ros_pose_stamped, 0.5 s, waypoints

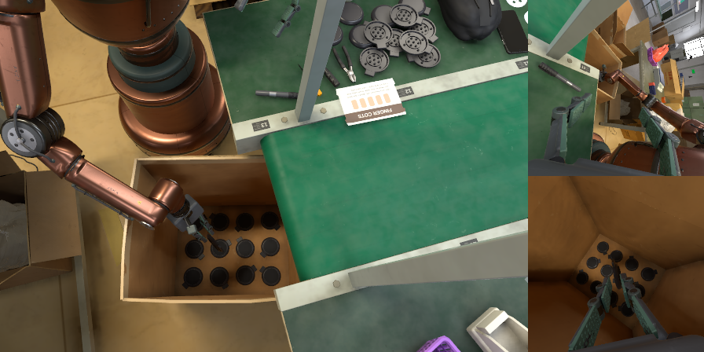R 510 -459 395, 40 -9 -91, -21 -98 0, 22. L 466 -19 953, -14 -82 -56, -64 -36 68, 103. Camera 762 -535 1593, -15 28 -95, 87 50 2
right_pose: {position: {x: 0.5097, y: -0.4594, z: 0.3953}, orientation: {x: 0.972, y: -0.105, z: 0.207, w: 0.022}}
right_gripper: {position: 0.0217}
left_pose: {position: {x: 0.4660, y: -0.0194, z: 0.9529}, orientation: {x: 0.818, y: -0.333, z: 0.099, w: 0.459}}
left_gripper: {position: 0.1028}

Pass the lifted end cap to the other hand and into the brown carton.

right_pose: {position: {x: 0.5083, y: -0.4598, z: 0.3971}, orientation: {x: 0.972, y: -0.105, z: 0.207, w: 0.022}}
right_gripper: {position: 0.0703}
left_pose: {position: {x: 0.4658, y: -0.0194, z: 0.9532}, orientation: {x: 0.817, y: -0.333, z: 0.099, w: 0.459}}
